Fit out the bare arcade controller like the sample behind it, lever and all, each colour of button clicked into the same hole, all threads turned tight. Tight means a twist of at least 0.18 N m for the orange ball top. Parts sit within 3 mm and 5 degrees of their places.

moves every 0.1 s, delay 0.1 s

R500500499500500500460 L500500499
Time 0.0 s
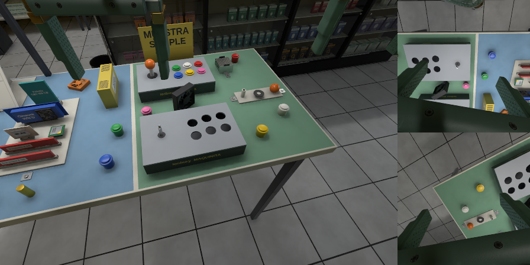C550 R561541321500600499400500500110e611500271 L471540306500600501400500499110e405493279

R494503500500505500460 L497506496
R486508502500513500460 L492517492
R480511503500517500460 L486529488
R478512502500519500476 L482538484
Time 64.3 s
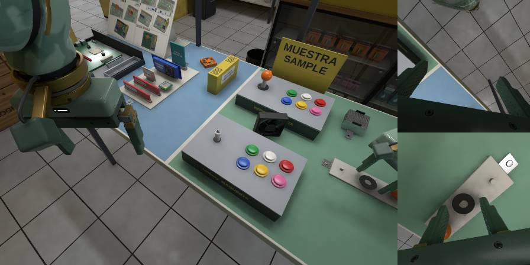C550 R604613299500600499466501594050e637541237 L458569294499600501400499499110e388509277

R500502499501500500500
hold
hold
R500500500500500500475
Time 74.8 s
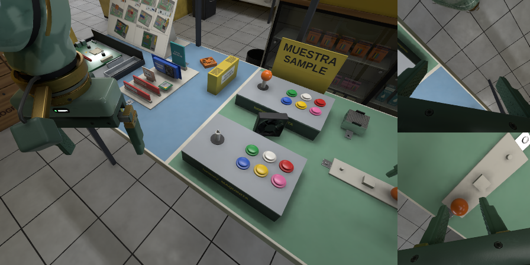C550 R616605291500600500466500594049e638540222 L458569294499600501400499499110e388509278

Re501501497
hold
hold
hold
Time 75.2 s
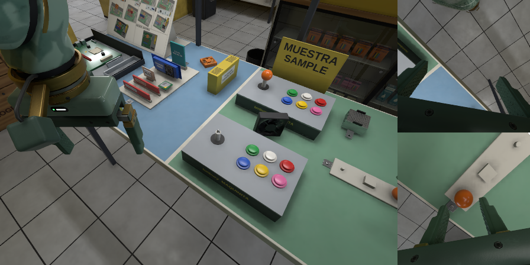C550 R618605290500600500466500594049e638540222 L458569294499600501400499499110e388508277

hold
R499500500
hold
R499499500
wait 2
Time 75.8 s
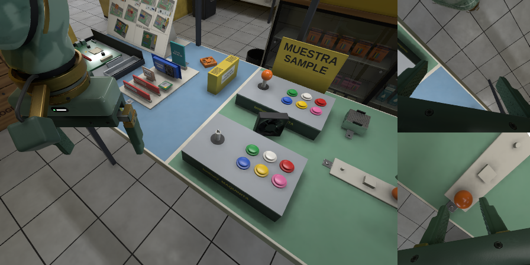C550 R618605291500600500466500594049e638540222 L458569294499600501400499499110e388508277

hold
R501508500
R502515500
R502516499
R501515499
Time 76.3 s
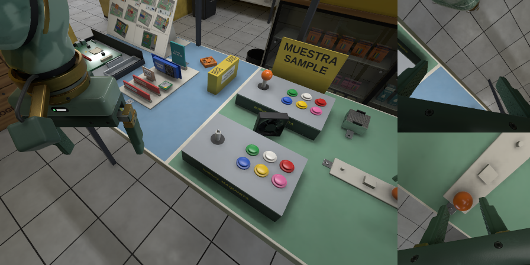C550 R618609291500600500466500594049e638540223 L458569294499600501400499499110e388508277

R500514499
R499512499
R499507500
R500502500
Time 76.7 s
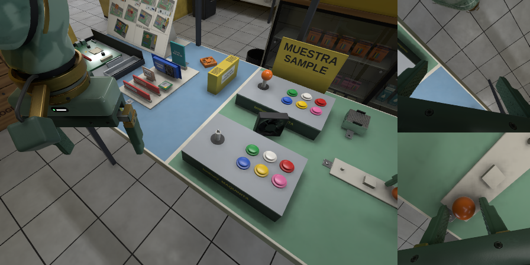C550 R618615290500600500466500594049e638540224 L458569294499600501400499499110e388508277

hold
R500499499500500500478
hold
hold
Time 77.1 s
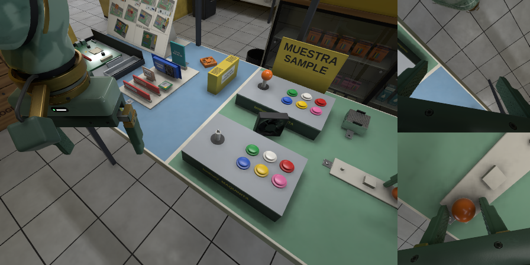C550 R618615290500600500466500594033e638540224 L458569294499600501400499499110e388508277

hold
R500498500
R500487500500500500492
R497476501
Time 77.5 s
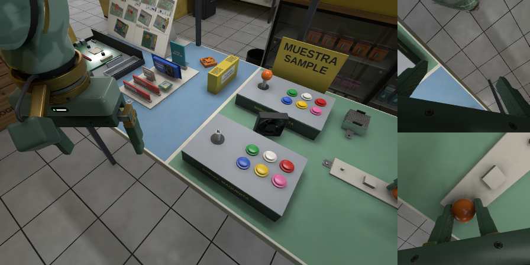C550 R618613290500600500466500594033e638540223 L458569294499600501400499499110e388508277

R482472505
R465474511
R454480515
R449487517
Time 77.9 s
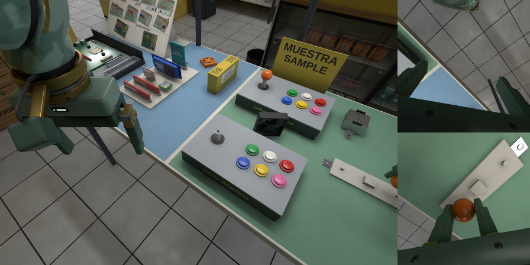C550 R605602295501600500466500594033e638539231 L458569294499600501400499499110e388508277

R447491517e495494546
R446492517e490490550
R447492517
R447493517
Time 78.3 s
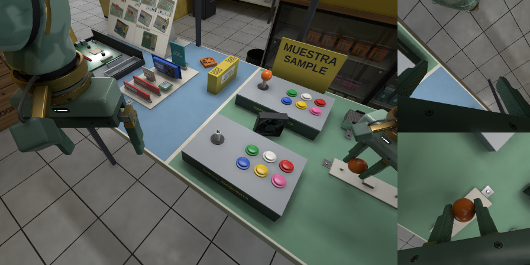C550 R582599302501600500466501594033e633536253 L458569294499600501400499499110e389508277

R447493517
R446492518
R446492518
R447492517
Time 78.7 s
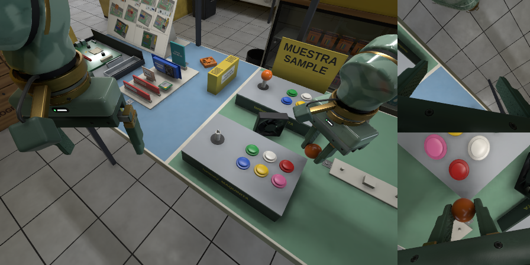C550 R559595310501600500466501594033e621534275 L458569294499600501400499499110e389508277

R447492517
R447493517
R446492518
R446492518
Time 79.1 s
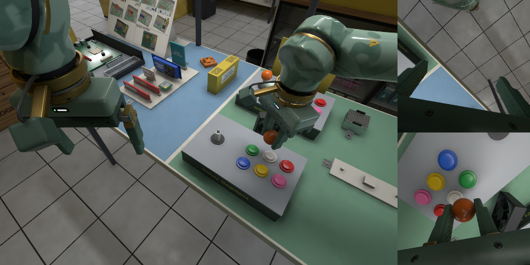C550 R535592317501600499466501594033e602533292 L458569294499600501400499499110e389508277

R447494518
R450496517
R462499513
R475502509
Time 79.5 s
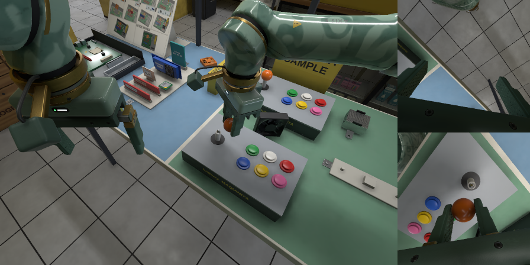C550 R515591324501600500466501594033e583532301 L458569294499600501400499499110e389508277

R488503505
R497501501500500501500
hold
hold
